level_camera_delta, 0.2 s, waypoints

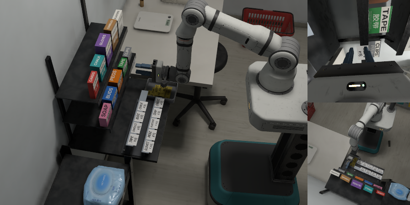R -77 1310 1336, -98 0 19, 0 -100 0, 32. Camera 1446, 0 76 65, 100 0 0

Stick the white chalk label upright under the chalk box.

R526501486499500492495
